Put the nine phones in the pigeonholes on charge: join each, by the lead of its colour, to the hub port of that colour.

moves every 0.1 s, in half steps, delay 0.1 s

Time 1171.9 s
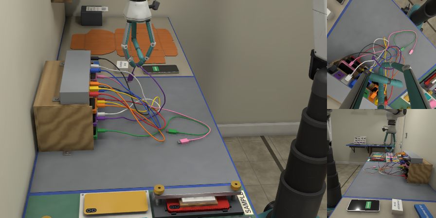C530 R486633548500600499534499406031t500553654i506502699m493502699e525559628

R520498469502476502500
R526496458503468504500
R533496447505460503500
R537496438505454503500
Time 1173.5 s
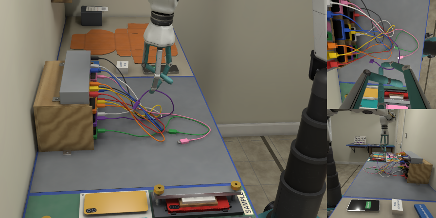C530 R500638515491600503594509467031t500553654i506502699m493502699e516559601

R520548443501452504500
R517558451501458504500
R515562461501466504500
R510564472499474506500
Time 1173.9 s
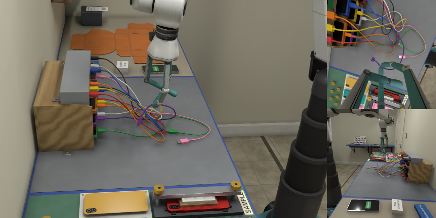C530 R502645506489599501599511493031t500553654i506502699m493502699e516562593

R511564480499480506500
R512562488499484506500
R517560491499488506500
R519556495499492508500
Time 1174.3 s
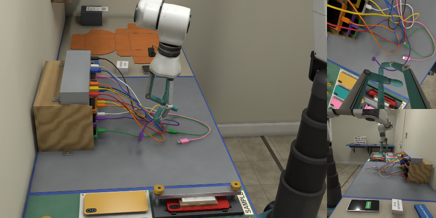C530 R503656502486599499599514506031t500553654i506502699m493502699e516567590

R524552497499496510500
R526548498499498510500
R528544500498500512500
R531544502498500512500
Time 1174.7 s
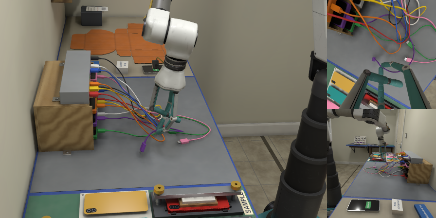C530 R506665501482598498598518508031t500553654i506502699m493502699e516571588

R535544503498500512500
R535542503498500512500
R536540501498500514500
R537538503498500514500
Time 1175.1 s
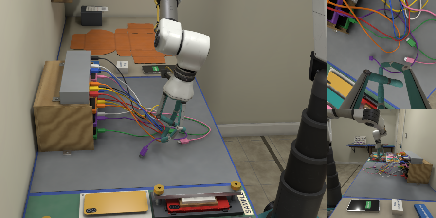C530 R510671502475597497597525508031t500553654i506502699m493502699e516574587

R535536503500500514500
R533534503500500514500
R529528502500500514500
R525524502498500512500e504508485
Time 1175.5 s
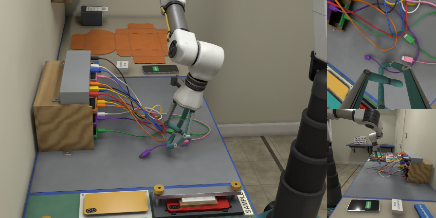C530 R514677502468595497594532508031t500553654i506502699m493502699e517577584

R520516501499500510500e503504490
R514510502
R510508501501500504500
hold
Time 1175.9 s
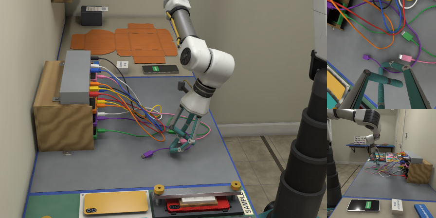C530 R516679502464593497593536508031t500553654i506502699m493502699e517577582

hold
hold
hold
Ri509507500m492507500
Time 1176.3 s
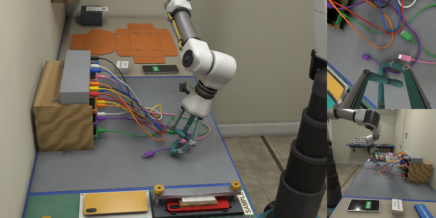C530 R517680502463593497592537508031t500553654i506502699m493502699e517578582

hold
hold
hold
hold
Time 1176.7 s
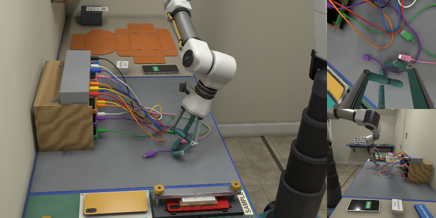C530 R517680502463593497593537508045t500553654i515509699m485509699e517578582

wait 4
R502490500
R502482500
R500468500498498502500
R496462499499496504500
R483468496497486510500
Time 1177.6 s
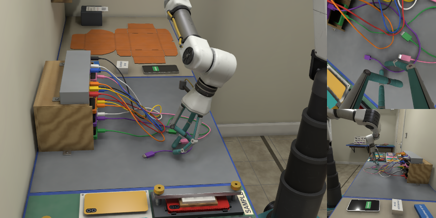C530 R516678502463593496592537508045t500553654i515509699m485509699e517577582

R467482493496476515500
R454496491495468521500
R446504488493464523500
R446510488494462525500
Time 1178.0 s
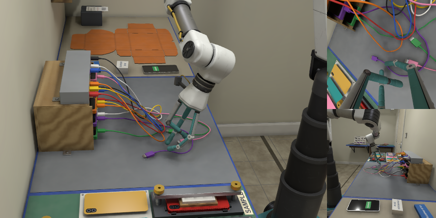C530 R510675501456589489587546520045t500553654i515509699m485509699e516574586

R446514488493462523500e499494533
R454520491495468521500
R467524493496476515500
R481526497497484510500
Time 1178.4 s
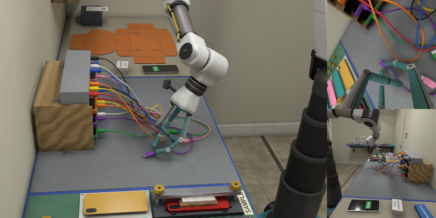C530 R502678499449583478576556533045t500553654i515509699m485509699e516574589

R492526497
R498522498498496502500
R502518498
R502512500
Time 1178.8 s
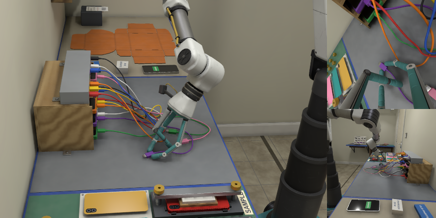C530 R500681498448582475574558535045t500553654i515509699m485509699e517575590

R502510500i500501501m499501501
Ri500503502m498503502
Ri500505503m497505503
Ri500508503m496507503
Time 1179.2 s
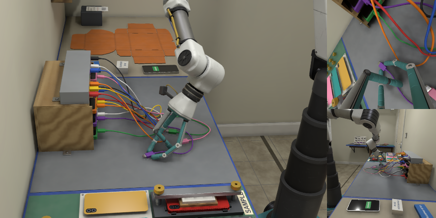C530 R500681498448582475574558535044t500553654i515506699m486507699e517576590

Ri501510503m495509503
Ri501512503m494510504
hold
Ri488494498m512493498
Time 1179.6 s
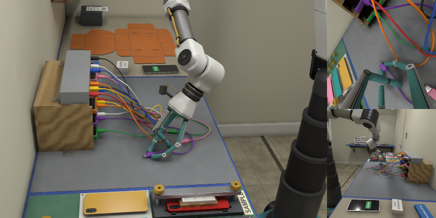C530 R500681498448581475574558535045t500553654i515509700m486509700e517576590

Ri478487491m522487491
Ri479489491m520489491
Ri482498493m518498493
Ri482501495
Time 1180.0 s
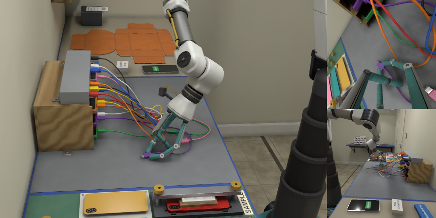C530 R500683498448582475574557535038t500553654i512499698m488499698e517577590

hold
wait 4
R504492499
R504484499500502500500
R504472499
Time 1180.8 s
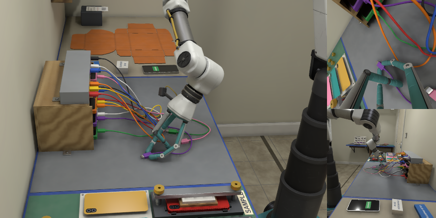C530 R500682498448582475574558535039t500553654i512500698m488501698e517577590

R504458497500504500500e496474503
R506444499500506500500
R508434501500510500500
R509424507500514500500
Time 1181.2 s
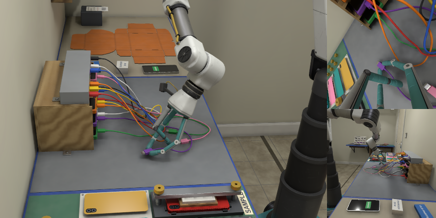C530 R500678498448582476575558534039t500553654i512502699m488502698e516574590

R508418513502518500500
R509410521500522500500
R510410529502526500500e497456510
R509408535500528502500
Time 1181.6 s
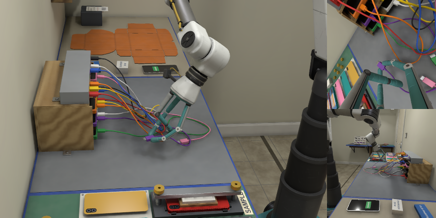C530 R501666500446582480577557528039t500553654i512502699m488502698e516569591

R508408541500530502500
R506414552500532500500
R503420564500534500500
R499432579502534500500
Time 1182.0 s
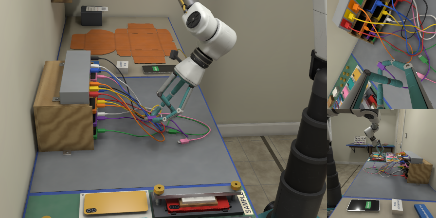C530 R502653506444582488580558516039t500553654i512502699m488502698e516562594

R495442590502532500500e507470562
R494452596502532500500e510476569
R492458600500530500500e513480577
R491462602500530500500e516484581
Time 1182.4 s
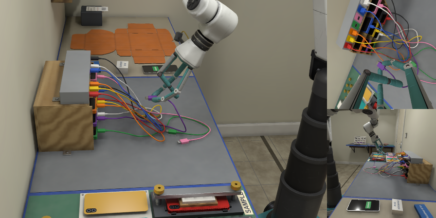C530 R501644519443582498582557502039t500553654i512502699m488502698e517558602

R489464603500528500500e521486586
R483466602502522500500e525488591
R476472600502518500500e533490600
R470478599e538494610
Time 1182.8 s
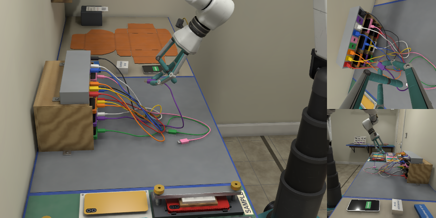C530 R499639535443582506581557490039t500553654i512502699m488502698e519555614

R466482598
R462484597
R457488595500500502500
R455490593500496502500
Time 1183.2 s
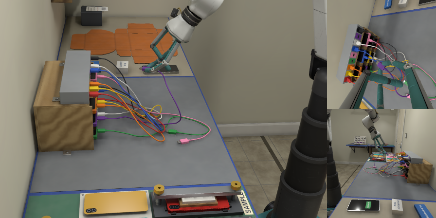C530 R494636551444582509581557487039t500553654i512502699m488502698e526554630

R451490590500494502500
R443492579500490502500
R435492564500486500500
R427496541500480500500
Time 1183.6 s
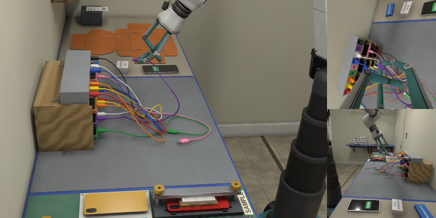C530 R487635565443582507581557489039t500553654i512502699m488502698e535556645

R420498522500476500500
R420504506500474502500
R422510495500472502500
R428516490500474502500
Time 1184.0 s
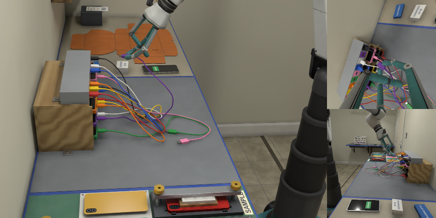C530 R473635569443582500582557499039t500553654i512502699m488502698e541558652

R433522488500478502500
R441520486500484500500
R450516487500488500500
R458510490
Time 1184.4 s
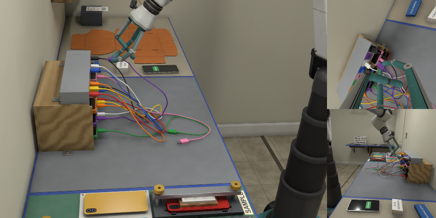C530 R464638568443582495582557508039t500553654i512502699m488502698e540558651

R469506492
R477502495498498500500
R485498496
R492498497
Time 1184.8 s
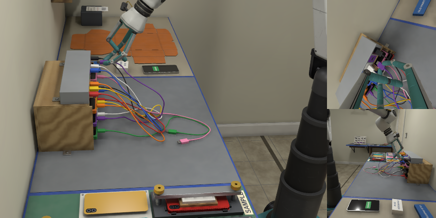C530 R458640566444582493582557510039t500553654i512502699m488502698e538559649

hold
Re497490496
R502496498
hold
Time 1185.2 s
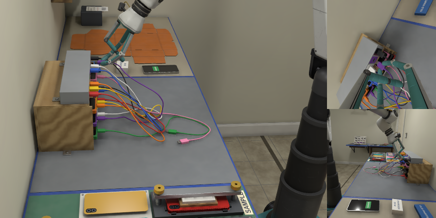C530 R456640566444582492582557510039t500553654i512502699m488502698e538559649

hold
hold
hold
R502496498504500501500
R499496496507500503500
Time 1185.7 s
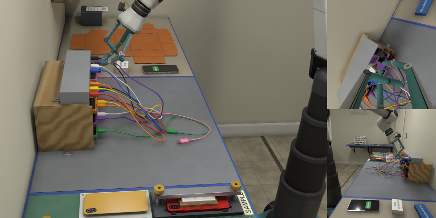C530 R456640566444582492582557510039t500553654i512502699m488502698e537558648

R495498495509502505500
R493498493509502505500
R493498495
hold
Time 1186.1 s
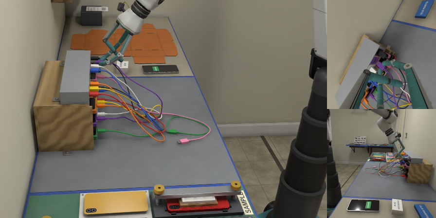C530 R455640566442581496581558512039t500553654i512502699m488502698e536558646

R498496498502500502500
hold
hold
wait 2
R504500499497500507500
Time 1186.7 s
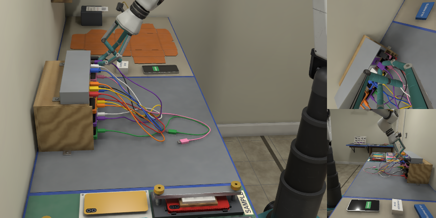C530 R454640566441581497580558513039t500553654i512502699m488502698e535558645

R504500499494500511500
R502500502492500511500
R500498500
hold
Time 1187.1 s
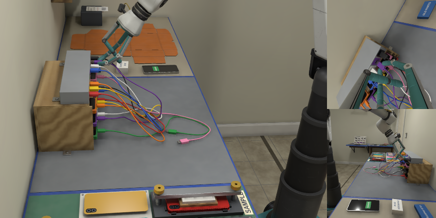C530 R454640566438578495577562511039t500553654i512502699m488502698e536558646

R498498498
R496496499
R496496499
R493496497
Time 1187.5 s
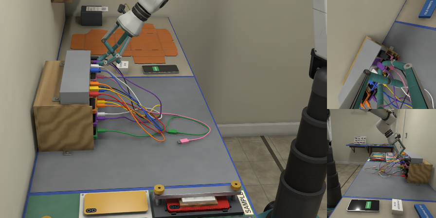C530 R453640565437578494577563510039t500553654i512502699m488502698e536559647

R492496497
R489496496
R490494497
hold
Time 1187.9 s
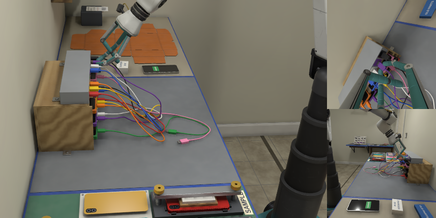C530 R452640565437578494577563510039t500553654i512504699m488504698e536559647

R493496497500500502500
hold
hold
hold
R494494499
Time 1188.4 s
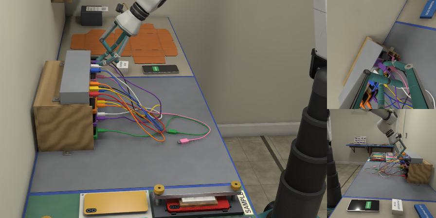C530 R452640565437578494577563510040t500553654i512506699m488506699e536559646

R494492499
R492490499
R490492497
R488492498
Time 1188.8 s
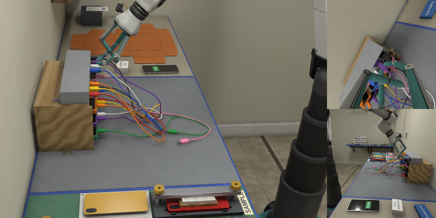C530 R451639565437578494577563510040t500553654i512506699m488506699e536558646

R488494498
hold
R490496497
hold
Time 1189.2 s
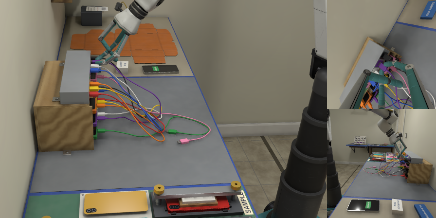C530 R451639565437578494577563511041t500553654i512508699m488508699e535558646

hold
hold
hold
R490498497
R488498498
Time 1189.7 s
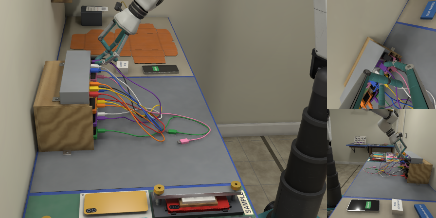C530 R451638565437578494577563511042t500553654i512508699m488508699e535558646

R486498498
hold
hold
hold
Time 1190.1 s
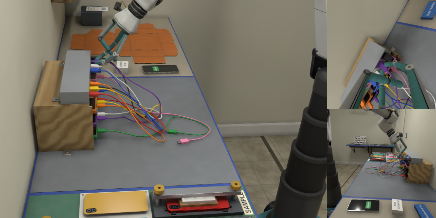C530 R450638565438578494577563511042t500553654i512509699m488509699e535558646

hold
R486500498
R484500498
R482500499
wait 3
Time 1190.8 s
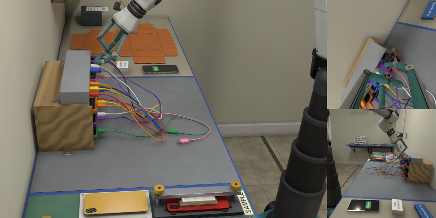C530 R449638565438578494577563510042t500553654i512508699m488508699e535558645

hold
hold
hold
R492498501501500496500e497492492
R492498499502500488500
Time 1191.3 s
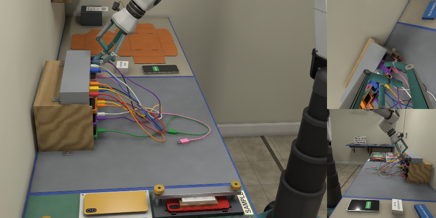C530 R449638565437578494577563510042t500553654i512508699m488508698e535558645

R492498499503500481500
R492498499503500477500
R494498499503500481500
R496498499502500486500
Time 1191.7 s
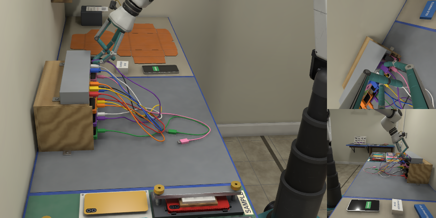C530 R449638565444583495582556511041t500553654i512508699m488508698e533557643

hold
R496500501501500496500
hold
hold
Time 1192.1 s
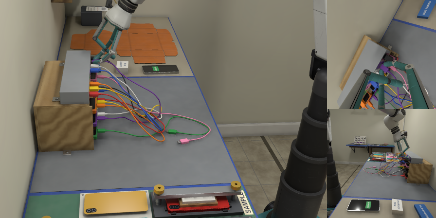C530 R449638565449586495585551512041t500553654i512507699m488507698e532556642

hold
hold
Ri507504500m493504500
Ri510506500m490506500
Ri514507500m488507500
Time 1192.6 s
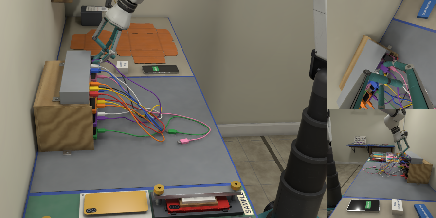C530 R449639565450586495585551512043t500553654i513508698m486508698e532556641

Ri516506502m487506501
Ri518504504m486504503
Ri517500505m486502505
Ri515496504m489498504
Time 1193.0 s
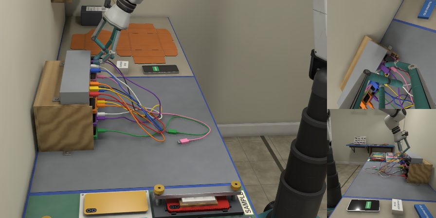C530 R448639565450586495585551512046t500553654i514511697m485511696e532556641

Ri515493504m489496504
Ri515492504m488495504
Ri515492504m487496504
Ri517495504m485498504
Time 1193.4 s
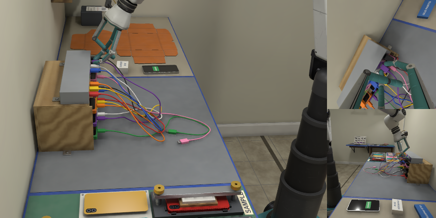C530 R449639565450586495586550512044t500553654i514507699m486507699e532556641

Ri518498503m484501503
Ri520502501m482504501
Ri519503500m483505500
R498498500i517504500m484505500
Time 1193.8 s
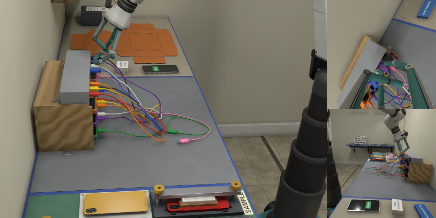C530 R449639565450586495586550512043t500553654i514506699m485507698e532556641

R500492500i519506501m482506501
R502484502i521507503m481507503
R506478501i522507505m481506505
R512476500i520503505m485502505
